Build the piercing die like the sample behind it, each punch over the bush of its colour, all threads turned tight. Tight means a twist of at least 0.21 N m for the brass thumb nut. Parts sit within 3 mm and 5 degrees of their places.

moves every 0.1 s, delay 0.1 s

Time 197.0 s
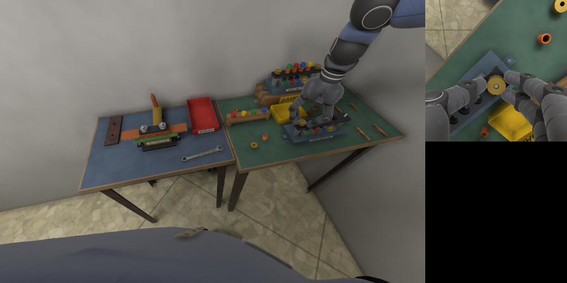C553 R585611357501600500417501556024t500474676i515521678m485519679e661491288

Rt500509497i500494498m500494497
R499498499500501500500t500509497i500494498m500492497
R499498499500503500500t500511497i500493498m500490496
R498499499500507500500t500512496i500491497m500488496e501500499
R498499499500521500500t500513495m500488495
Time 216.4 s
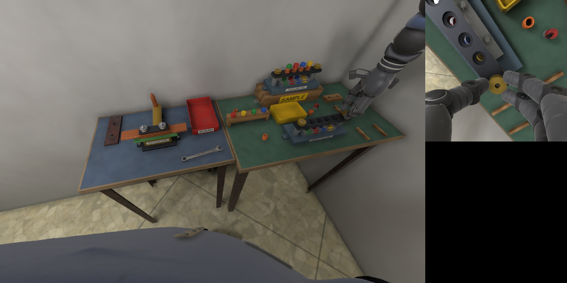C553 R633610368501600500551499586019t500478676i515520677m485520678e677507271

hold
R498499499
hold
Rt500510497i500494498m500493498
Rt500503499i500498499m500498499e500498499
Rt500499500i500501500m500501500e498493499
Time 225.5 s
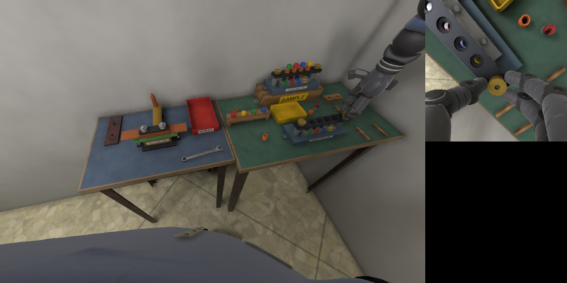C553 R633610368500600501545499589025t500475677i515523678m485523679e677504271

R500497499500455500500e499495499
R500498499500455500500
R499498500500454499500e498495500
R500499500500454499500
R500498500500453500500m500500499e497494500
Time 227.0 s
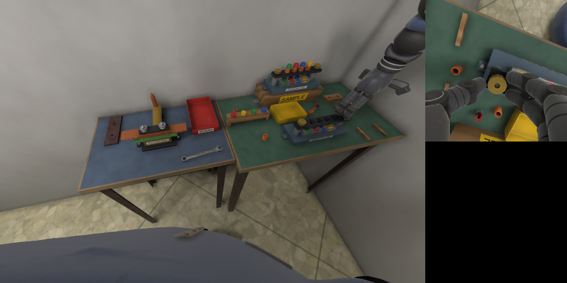C553 R634610369501600501418501443030t500473677i515525678m485525678e672494271

R498499499500453499500
R498498499500452499500e495492502
R498498499500452500500
R498498499500452500500e496493501
R499499499500453500500
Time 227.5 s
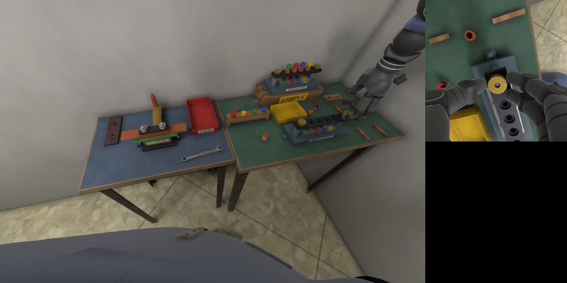C553 R633610369500600501497501400030t500473677i515525678m485525678e670490271

R498498500500453500500e495492501
R499498499500452499500
R498498499500452499500
R498498498500453500500e495491501
R498498498500453500500
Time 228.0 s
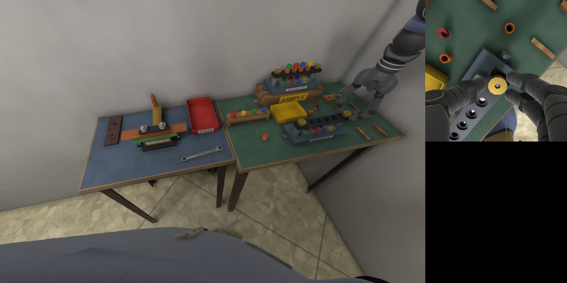C553 R633610369501600501578500437030t500473677i515525678m485525678e667484272

R499498498500452500500
R499498499500452500500e493491501
R499498499500464500500
R499498499500483500500
hold
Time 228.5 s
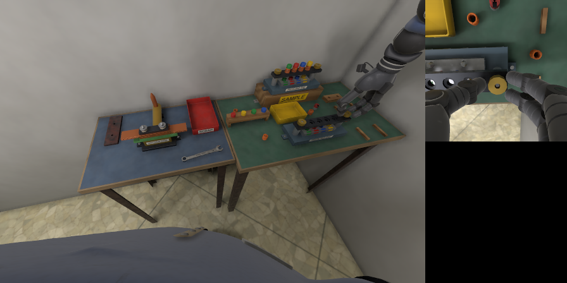C553 R633610369500600501599500517030t500473677i515525678m485525678e663478272

hold
hold
Rt500506499i500495500m500496500e503505501
R498498499501501499500e506509501
Rt500506499m500496500e508512500
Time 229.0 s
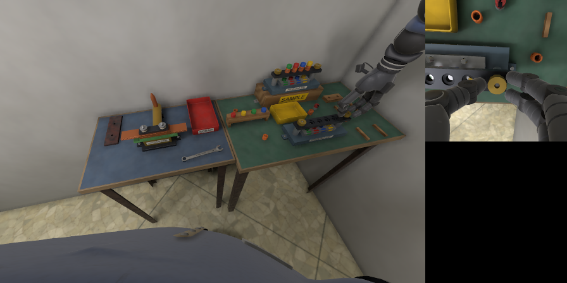C553 R633610369500600501598500521028t500474677i515524678m485525678e663478271

R499499500500501500500t500499500i500499500m500496500
R499499500500502500500t500499500m500496500
R499498500500503500500m500496500
R499498499500506500500t500504499i500498499m500499499e499500502
R498499499500512500500t500509497i500494498m500495498
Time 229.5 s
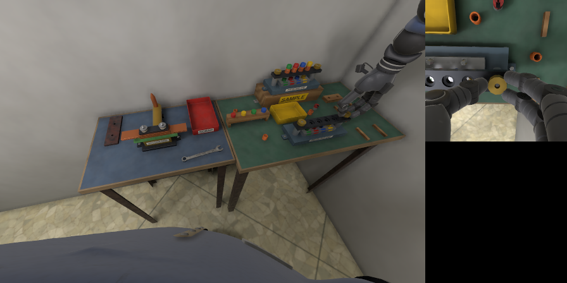C553 R633610369500600501599499517022t500476677i515521678m485520678e665481271

R498499500500526500500t500514495i500490497m500492497
R499499500500540500500t500511496i500491497
R499498500501546500500t500509497m500493498e506512501
R499499500501547500500t500511496m500492497
R499498500500548500500t500513495i500491497m500491497e506512501
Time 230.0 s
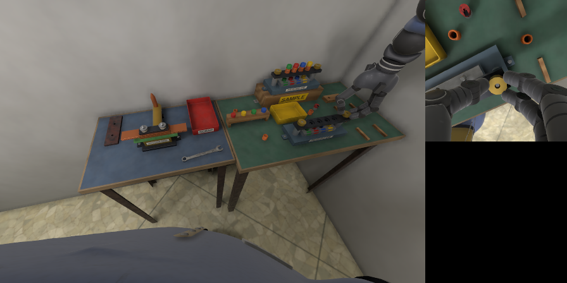C553 R633610369501600501592500462019t500478676i515520678m485519678e667484271

R499498500500547501500i500490497
R499499500500547501500e506511500
R499499499500548500500t500512496
R499498499500547500500
R499499499501547500500e506511500
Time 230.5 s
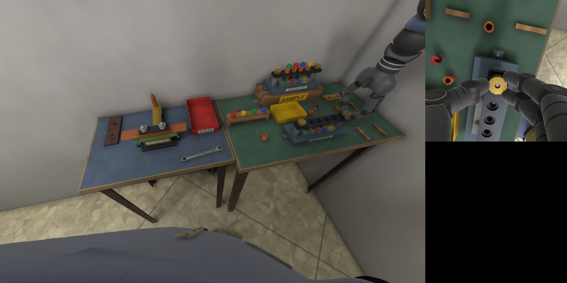C553 R633610369501600501525501403019t500479676i515520678m485519678e670489271

R499499499501547500500
R499499499500547500500e505510500
R499499499500547501500
R499499499500547501500e505510500
R499499499500548500500
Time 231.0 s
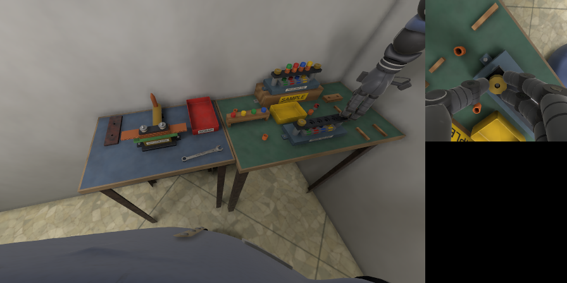C553 R634610369501600501440501420019t500478676i515519678m485519677e673495270

R498499499500547500500
R498499499501547500500e504510499
R498499498501547500500
R498499498500547501500e504509500
R498499499500547501500
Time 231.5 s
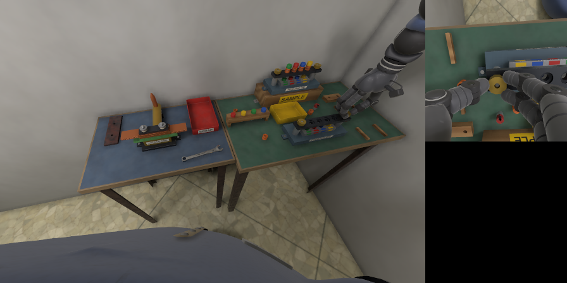C553 R634610369501600501400501499019t500478676i515519678m485518677e675499270

R497499499500547500500
R497499499500547500500e503509501
R497499499501547500500
R497499499501547500500e503508500
R497499499501548501500
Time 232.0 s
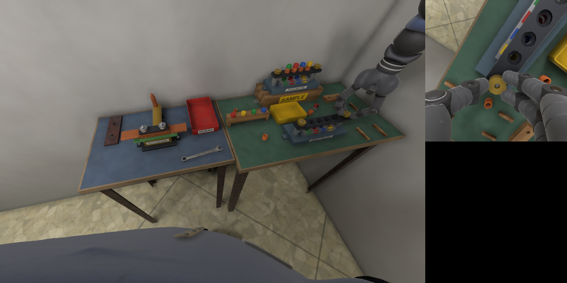C553 R634610368501600501438500578018t500478676i515519677m485518677e676503270

R497499499500547501500e503508500
R497499500500547501500
R497499500501547500500e502507501
R497499500501547500500
R498499500500542501500e502507501
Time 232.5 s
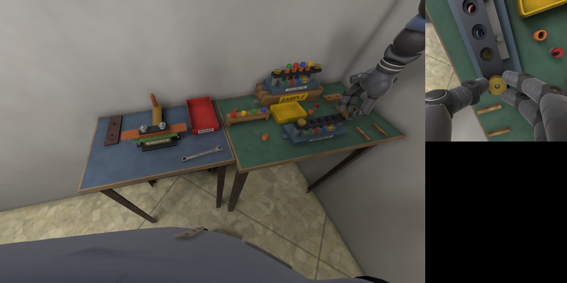C553 R633610368501600501524499597018t500478676i515518677m485519677e677506270

R498499500500525501500
R498499500500508500500
hold
hold
Rt500509497i500495498m500494498e500498499
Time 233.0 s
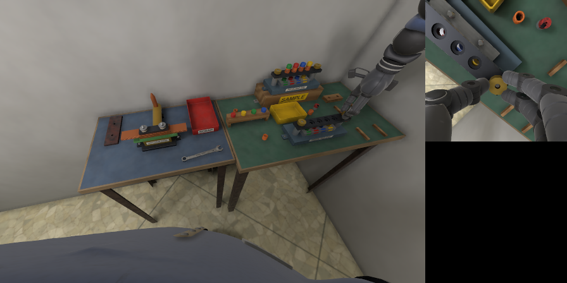C553 R633610368500600501561499580018t500479676i515518677m485519678e677507271

R498499500501498500500t500502499i500498499m500498499e498494499
R498499500501497500500t500499500i500501500m500501500e498493499
R498499500500494500500t500498500i500502500m500502500e498493500
R499499499500478500500t500497500i500503500m500503500
R499498499500462499500t500497500i500503500m500503500e498495499
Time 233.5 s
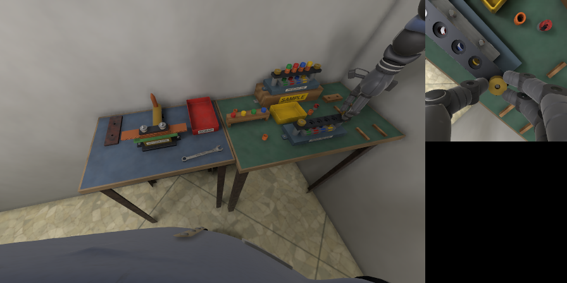C553 R633611369500600501557499582021t500477676i515520678m485521678e676504271

R500498499500455499500
R499498499500454500500e498495500
R500498499500454500500i500501500m500501500
R500498500500454499500i500502500
R500499500500454499500m500501500e497494501
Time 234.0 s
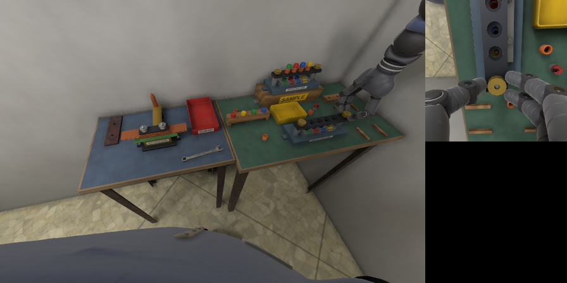C553 R633610368500600501479499598027t500474676i515523678m485524678e675500270

R499498500500454499500
R499497500500453499500
R499498499499454499500e497495502
R499499500499456500500
R499498501500457500500
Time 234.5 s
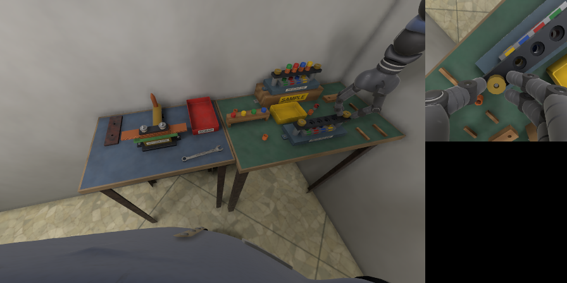C553 R634610368501600501410500545029t500474676i515525678m485525678e673496270

R500498500500456499500
R499498499500454499500
R498498500500453499500
R498498500500452499500e496493502
R498498500500452500500
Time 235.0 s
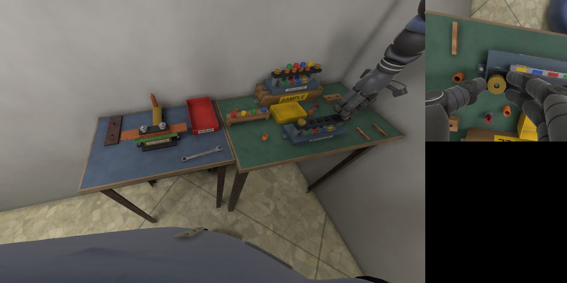C553 R634610369501600501408501460029t500474676i515525678m485525678e672494270

R498498500500452500500e496493501
R499498500500452499500
R498498499500453499500
R498499499500453499500e495492502
R499498499500453499500
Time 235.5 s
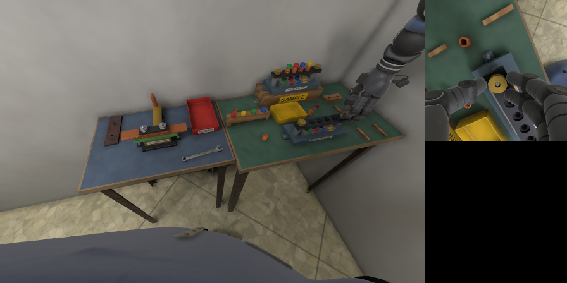C553 R633610369501600501477501403029t500474676i515525678m485525678e670489271

R498497499499452500500e494491502
R498499499499452500500
R498498499500452499500e494492502
R498498499500453499500
R499498498500453500500e494491501
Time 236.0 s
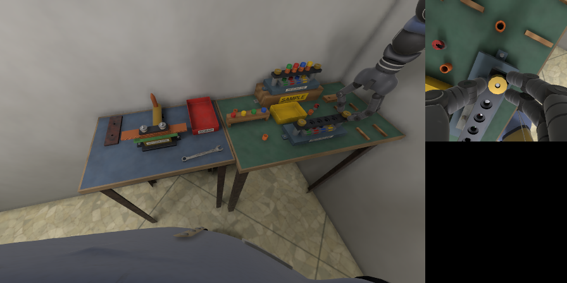C553 R633610369501600501564500423029t500474676i515525678m485525678e666483271

R499498499500453500500
R499498499500453499500
R498498498500454499500
R499498499500463500500
R499498499500481500500
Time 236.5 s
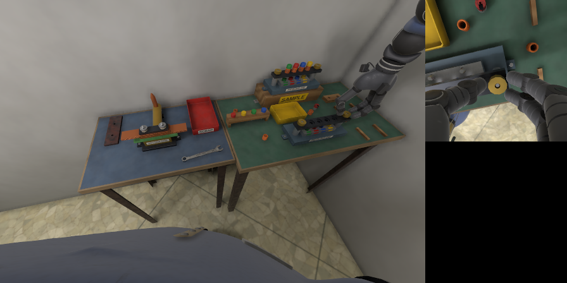C553 R633610369501600501600499502029t500474676i515525678m485525678e662477272

hold
hold
Rt500503500i500497500m500497500
R499498500500501500500t500505500i500496500m500495500e506510501
Ri500496500e509514500
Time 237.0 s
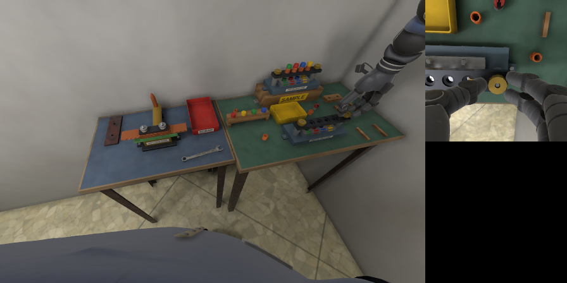C553 R633610369501600501598499519026t500475676i515524678m485523678e662477272

R499499499500501500500t500505500i500496500m500495500e508513500
R499499499500502500500t500499500i500496500m500499500e507512501
R499499499500503500500t500499500i500499500e507512501
R499499499500506500500t500506498i500497499m500496498e505510502
R498499499500512500500t500512496i500494498m500492497
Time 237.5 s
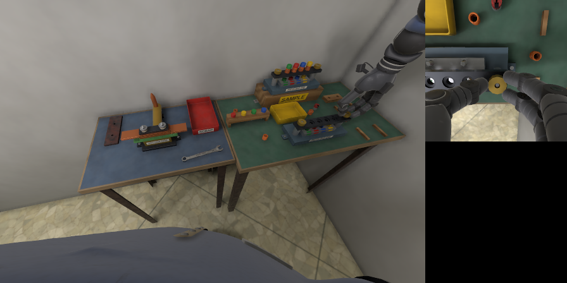C553 R633610369500600501599499514021t500477677i515520678m485521678e666482271

R498499499500526500500t500513495i500493497m500491497
R499499500500540500500t500510497i500494498m500493498
R499499500500546501500t500510497i500493498m500492498e506511501
R499499499500547501500t500511496i500492497m500491497
R499499499500547500500t500513495i500491497m500490497
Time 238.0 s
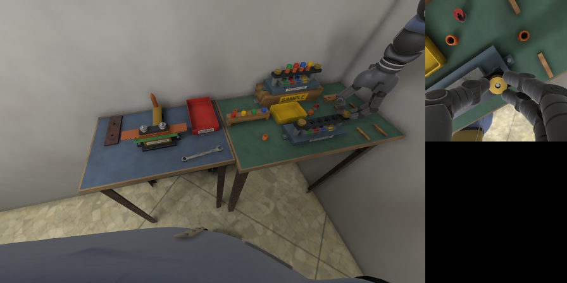C553 R633610369500600501588500452018t500479676i515519678m485520678e668487271

R499499499500547500500e505511501
R499499499500547500500
R499499499500547500500
R499499499500547500500e505511501
R499499499500547500500
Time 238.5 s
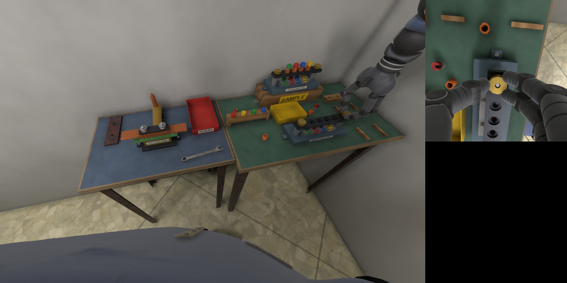C553 R634610369500600501516501401017t500479676i515519677m485519678e671492271

R498499499500547500500e504510502
R498499498500547500500
R498499498500547500500e505510500
R498499499500547501500
R498499499500547501500e504509500
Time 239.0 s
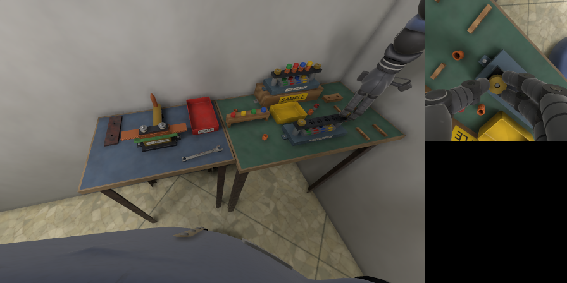C553 R634610369501600501432501427017t500479676i515518677m485518678e673496270

R498499499500547500500
R497499499500547500500
R497499499501546500500e504509499
R498499499501547500500
R497499499500547501500e503509501
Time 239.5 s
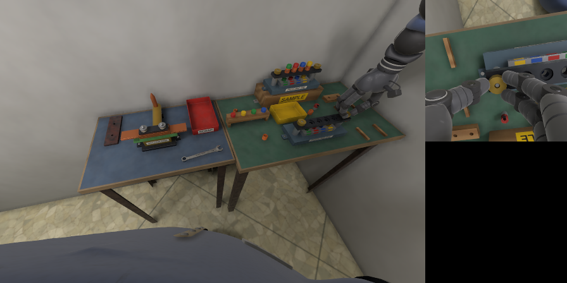C553 R634610369501600501400501508017t500479676i515518677m485518678e675500270

R497500499500546501500
R497499499500546500500e503508501
R497499499500547500500
R497500499501547501500e503508500
R497499500501547501500
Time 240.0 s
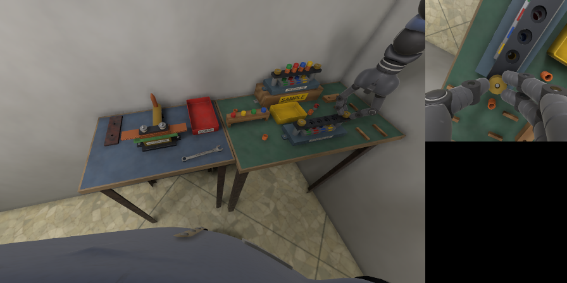C553 R634610368501600501445500583017t500479676i515518677m485518678e677504270

R497499500500547501500
R497500500500547500500e502508501
R497500500500547500500
R497499500501547500500e502507501
R497499500501542500500
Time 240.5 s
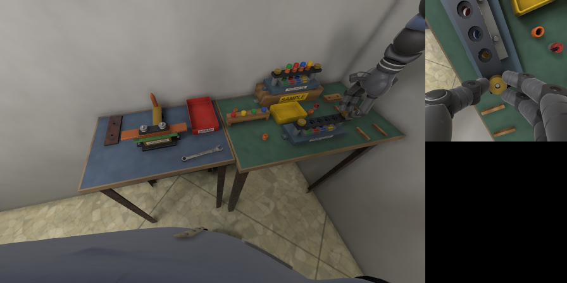C553 R633610368501600501532499595017t500479676i515518677m485519678e678507271

R498500500500524500500
R498500500500508500500
hold
hold
Rt500509497i500495499m500493498e499497500
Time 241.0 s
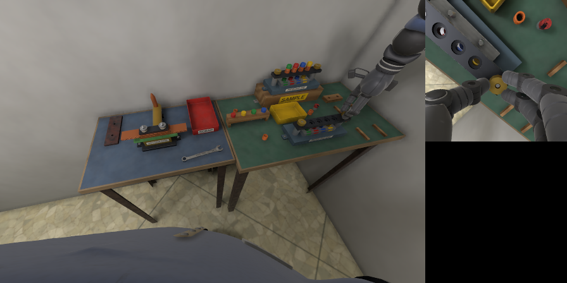C553 R633610368501600501560499580017t500479676i515518677m485519678e678509271

R498499500500498500500t500503499i500498499m500498499e498492499
R498499500500497500500t500499500i500501500m500501500e498492499
R499499500500493500500t500498500i500502500m500502500e498493499
R499499499500477500500t500497500i500503500m500503500
R499499499500461500500t500497500i500503500m500503500e499495498
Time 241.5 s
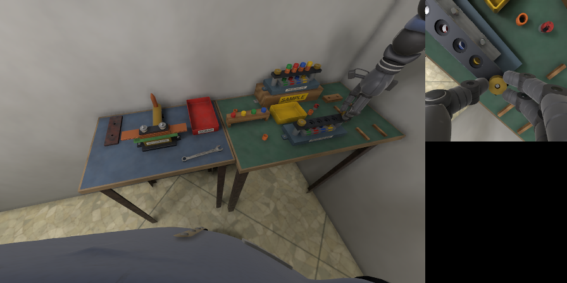C553 R633610368501600501551499586021t500477676i515520677m485521678e677505271

R499498499500455500500
R499498499500454499500m500502500e498495500
R500499500500453499500i500501500
R500498500500453500500t500499500i500502500e498495500
R500498500500453500500
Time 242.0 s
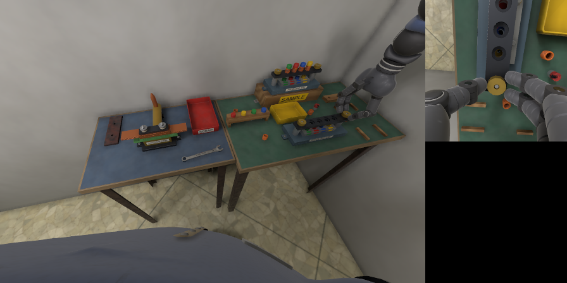C553 R633611368500600501467499594027t500475676i515523678m485525678e676501270

R499498500500453499500e498495501
R499499499500453499500
R499498500500454500500e497494501
R499498500500454500500
R499498500500454499500
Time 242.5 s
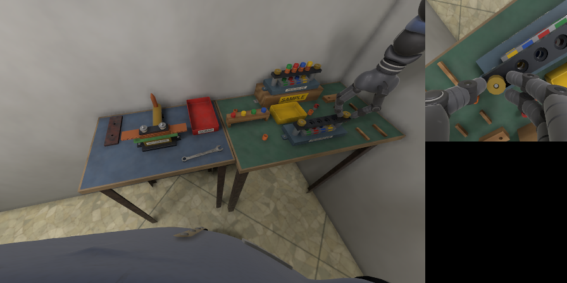C553 R634611369500600501406500533029t500474676i515524678m485525678e674498270

R499498500500456499500
R499498500500457499500
R499498500500455499500
R499498500500454500500
R498498500500454500500e497495501
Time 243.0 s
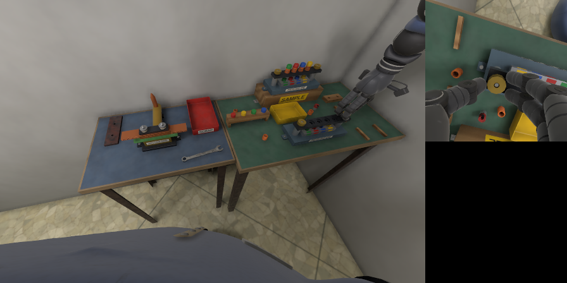C553 R634611369501600501414501449029t500474676i515524678m485525678e673495270

R498499500500453499500
R498498499500453499500e495493502
R498498499500454500500
R498498499500453500500e496493502
R499499499500453499500
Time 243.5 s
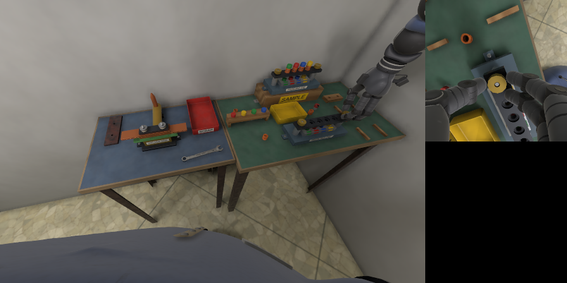C553 R633610369500600501486501401029t500474676i515524678m485525678e671491271

R498498500500453499500e495492502
R498498500500453500500
R499498499500454500500e495492501
R499499498500454499500
R498498498500453499500
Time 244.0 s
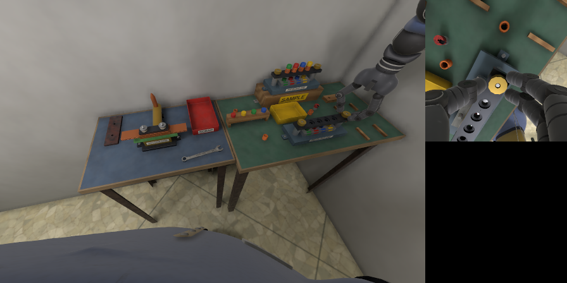C553 R633611369500600501569500428029t500474676i515524678m485525678e667485271

R498498499500453500500e494491501
R499498499500454500500
R498497499500456500500
R499498499500471499500
R499499499
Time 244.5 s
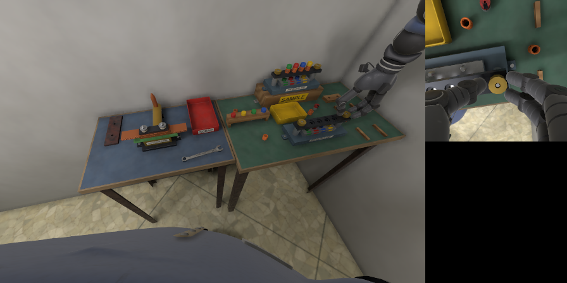C553 R633610369500600501600500505029t500474676i515524678m485525678e664480271

R499499499500499500500
hold
Rt500503500i500498501m500496500
Rt500505500i500496501m500495500
Ri500496500m500495500e506509500
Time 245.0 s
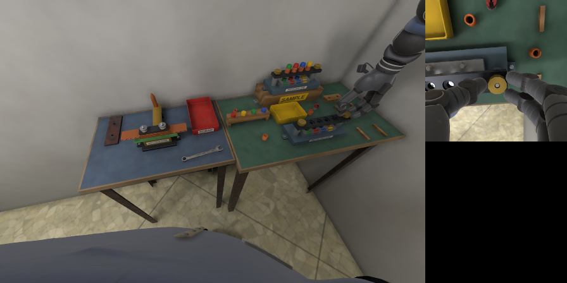C553 R633611369500600501600499508026t500475676i515524678m485523678e664479272

R498498499500501500500t500505500i500494500m500495500
R499499499t500501500i500499500m500499500e508513499
R499499500500502500500t500505498i500496498m500496498e509515499
R499499500500503500500t500510496i500492497m500492497e508513500
R499499499500506500500t500514494i500489496m500489496
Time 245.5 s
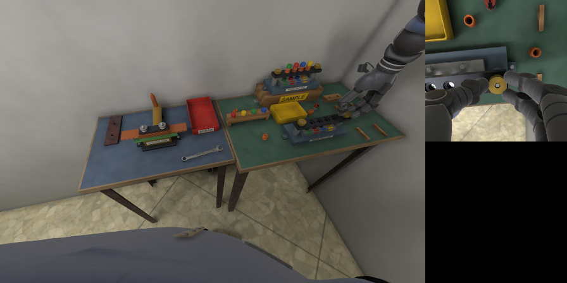C553 R633610369500600501600500506020t500478677i515520678m485520678e667484271

R498498500500511500500
R498498500500524500500t500513495
R499498500500539500500
R499498500500545500500e506511500
R499498499500546500500
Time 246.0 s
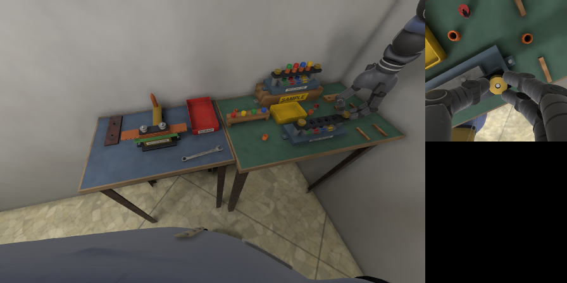C553 R633611369500600501592500460018t500479676i515519678m485519678e669488271

R499498499500547500500e506511500
R499498499500546501500
R499498499500546501500e505510500
R499498499500547500500
R498498499500547500500
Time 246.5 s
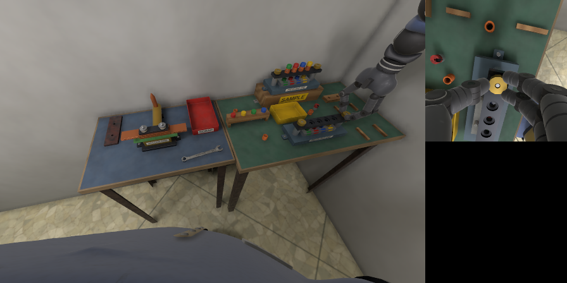C553 R633611369500600501526501404018t500479676i515519678m485519678e672493270

R499499499500546500500e504510501
R499498499500546500500
R498498499500546500500e504509500
R498499499500546501500
R498499498500547501500e504509500
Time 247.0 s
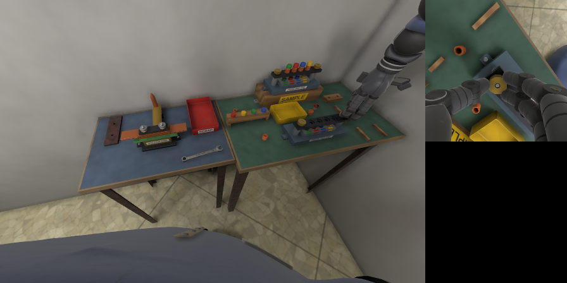C553 R634610369500600501441501419018t500479676i515519677m485519678e674497270

R498498498500547500500
R498498499500546500500
R498499499500542501500e503508500
R498499499500524501500
R498498499500507500500
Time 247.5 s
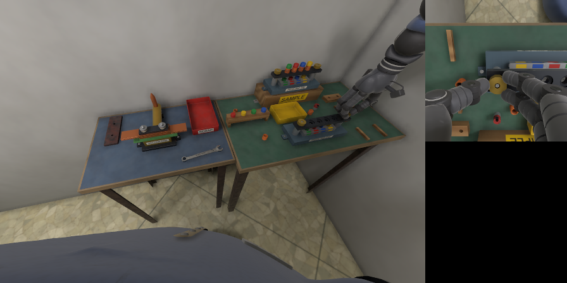C553 R634611369500600501401500488018t500479676i515519677m485519678e676501270

hold
hold
R497499499500520500500t500516494i500490497m500489496
R497500499500538500500t500519492i500487495m500486494
R498500499500528501500t500520492
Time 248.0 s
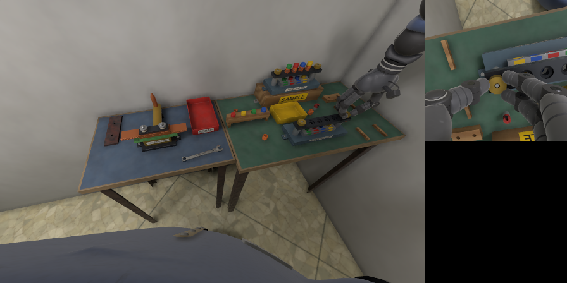C553 R634611368501600501401500512017t500479676i515518677m485518678e676502270

R498499499500510501500
R498499499500502500500i500488496m500486495
hold
hold
R497499499500520500500e501502500
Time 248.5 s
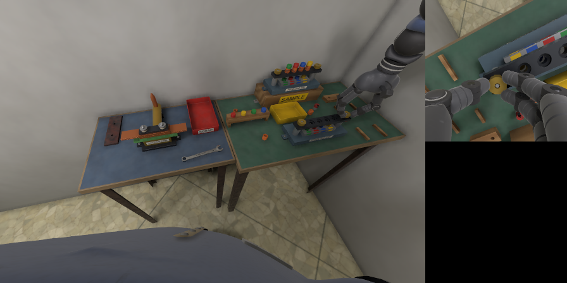C553 R634611368500600501404500529017t500479676i515518677m485518677e677504270

R497499499500538501500
R497499499500528501500
R498499499500510500500
hold
hold
